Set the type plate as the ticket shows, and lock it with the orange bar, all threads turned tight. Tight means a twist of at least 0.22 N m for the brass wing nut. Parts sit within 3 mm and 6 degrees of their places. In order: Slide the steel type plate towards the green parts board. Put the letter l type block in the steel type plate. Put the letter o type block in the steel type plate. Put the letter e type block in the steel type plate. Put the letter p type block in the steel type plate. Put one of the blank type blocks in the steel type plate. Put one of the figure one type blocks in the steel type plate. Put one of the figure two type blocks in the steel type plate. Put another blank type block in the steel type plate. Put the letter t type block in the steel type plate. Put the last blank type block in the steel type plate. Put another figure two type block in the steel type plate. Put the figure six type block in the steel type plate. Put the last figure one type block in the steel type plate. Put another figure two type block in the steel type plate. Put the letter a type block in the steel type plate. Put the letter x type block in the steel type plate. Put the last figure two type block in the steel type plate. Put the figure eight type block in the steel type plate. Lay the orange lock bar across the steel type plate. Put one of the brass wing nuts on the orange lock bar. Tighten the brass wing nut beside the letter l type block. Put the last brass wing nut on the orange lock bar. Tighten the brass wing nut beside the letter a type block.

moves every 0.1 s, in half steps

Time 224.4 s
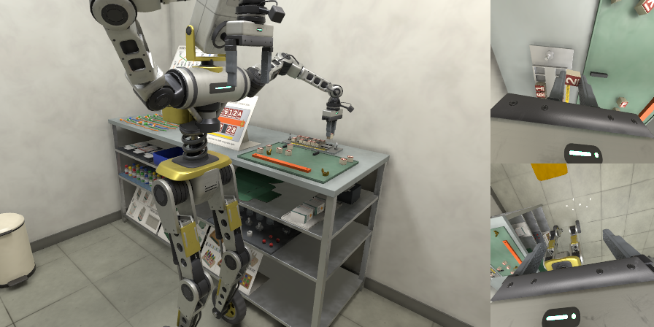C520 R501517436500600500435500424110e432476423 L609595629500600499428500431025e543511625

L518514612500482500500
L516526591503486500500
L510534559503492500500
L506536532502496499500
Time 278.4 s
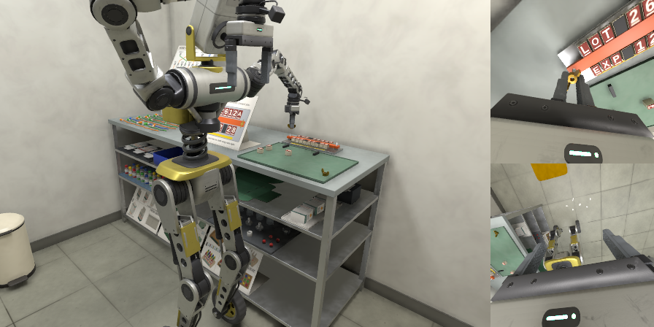C520 R501517436500600500435500424110e432476423 L568598680500600500506500400017e533507629

L492500491500488500500
L494498492
hold
hold
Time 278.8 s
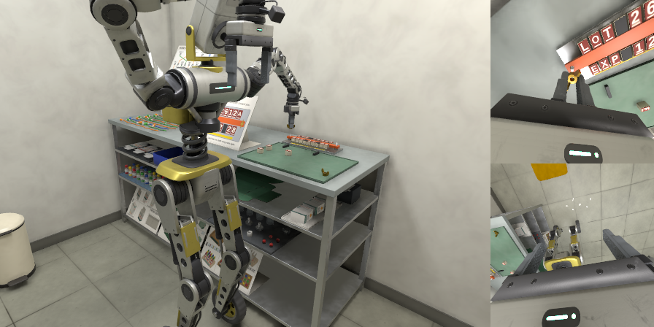C520 R501517436500600500435500424110e432476423 L567598679500600500514500401017e532505628

hold
hold
L499512498
L499524498
L500530500
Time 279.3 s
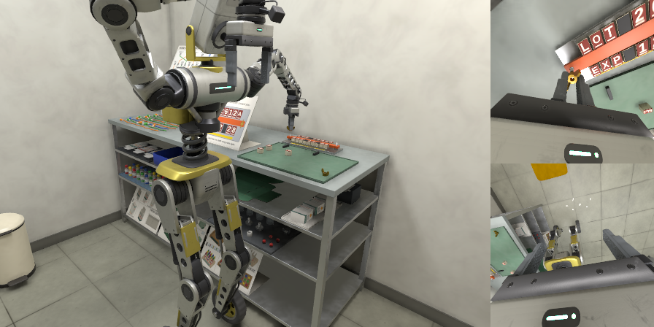C520 R501517436500600500435500424110e432476423 L567601679500600500514500401017e532507629

L501526502
L500520500
L498516501
L500516500
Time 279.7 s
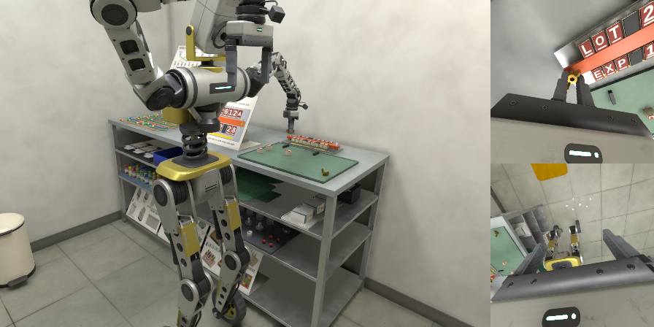C520 R501517436500600500435500424110e432476423 L567606679500600500514500401017e533510629

L500516500
L500512500
L499508498500506500500
L499506498500534500500
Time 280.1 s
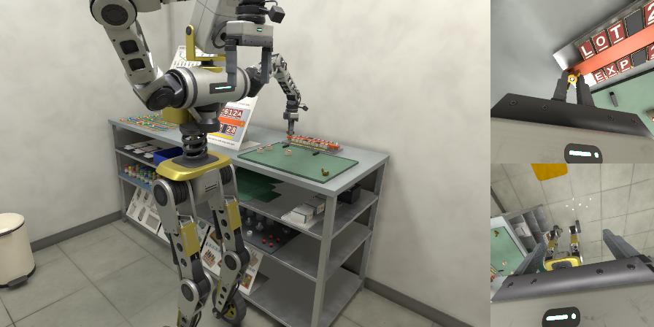C520 R501517436500600500435500424110e432476423 L567607679500600500510500400017e534512629

L499506498498566501500
L499506498498590501500
L499506498500594500500
L499506498500562500500
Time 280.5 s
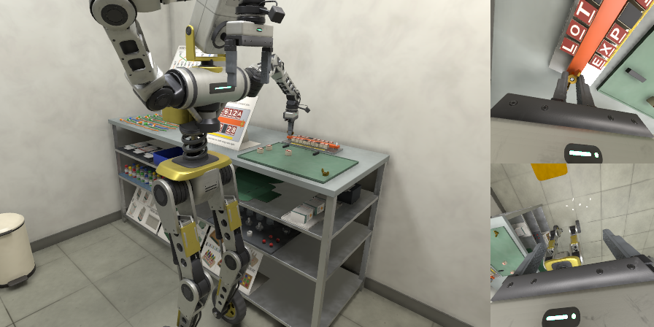C520 R501517436500600500435500424110e432476423 L567608679500600500452501412017e531513631

L498506501498524501500
hold
hold
L500506500500502500527
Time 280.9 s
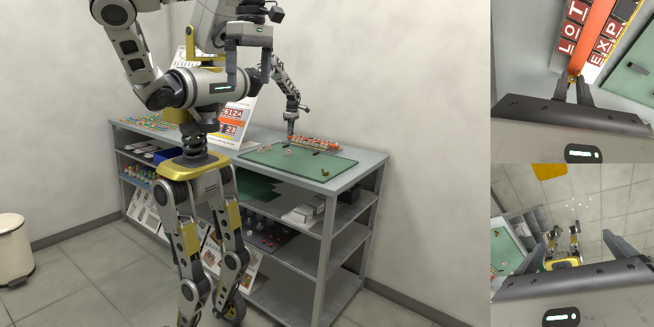C520 R501517436500600500435500424110e432476423 L567608679500600500448500415017e530513631

hold
hold
hold
L502498496
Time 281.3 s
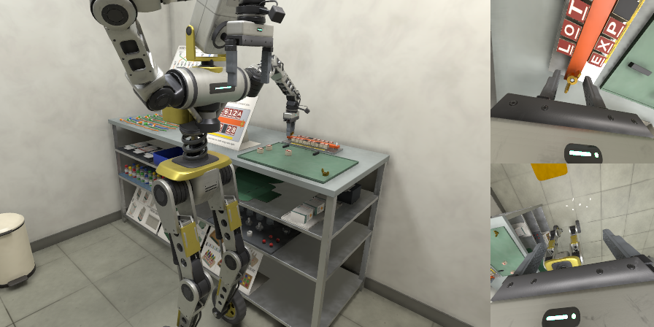C520 R501517436500600500435500424110e432476423 L567608679500600500447500415044e530514631

L513492478500496500500
L522486461500492500500
L516490453500490500500
L500496456500490500500
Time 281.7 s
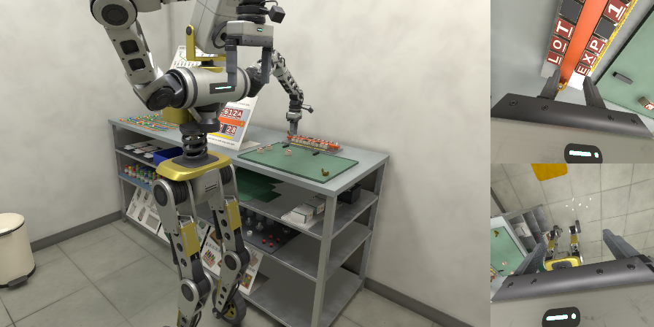C520 R501517436500600500435500424110e432476423 L570606671500600500452500412044e531508630

L480500467500490500500
L465500480500490500500
L453500497498490501500
L451500513498490501500
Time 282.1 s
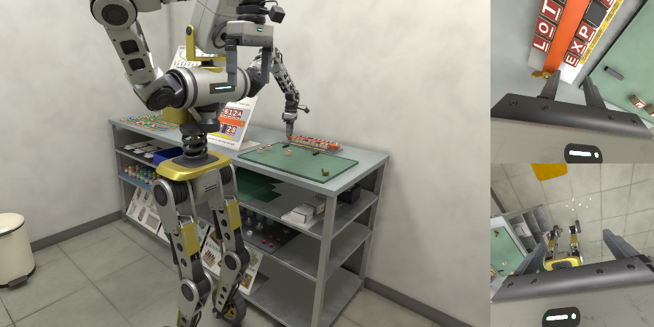C520 R501517436500600500435500424110e432476423 L563606668500600500458500409044e528502629

L459500529500490500500
L470500538500490500500
L495500541500490500500
L517502536500490500500
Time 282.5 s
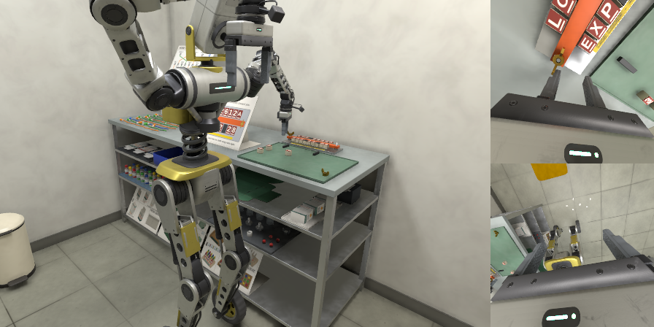C520 R501517436500600500435500424110e432476423 L559606675500600499465500406044e525505631

L536502525501490502500
L550502513501490502500
L555502494502492499500
L552502478500492497500
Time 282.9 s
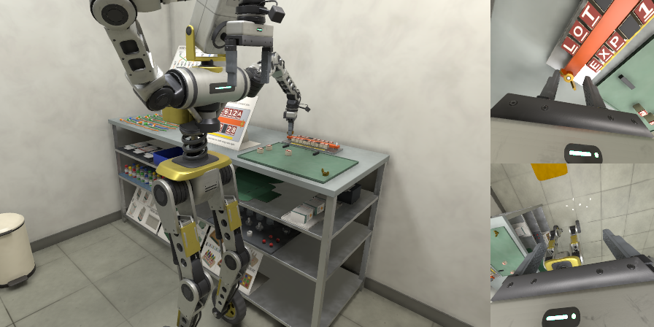C520 R501517436500600500435500424110e432476423 L568607676500600500472500404044e531510630

L539500465500490500500
L521500459500490500500
L495500460500492500500
L475500467500492500500
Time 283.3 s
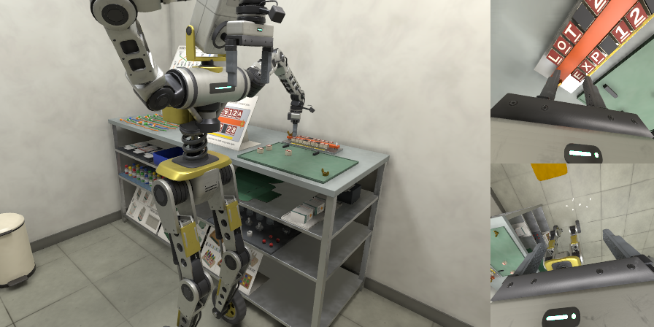C520 R501517436500600500435500424110e432476423 L571607669500600500478500402044e533506628

L458500481500490500500
L451500497500490500500
L452500514500490500500
L458500527498490501500
